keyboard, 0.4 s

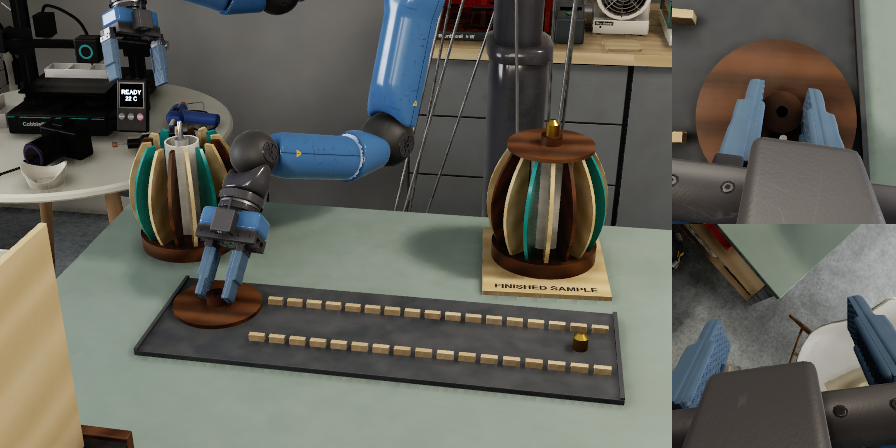R -378 521 1727, 14 85 -51, -66 -31 -69, 94. L -192 699 1232, -24 69 -68, -94 0 33, 31. Base. Camera 1593, -1 43 90, 100 2 0

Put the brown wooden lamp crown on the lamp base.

L> d1 r11 x31
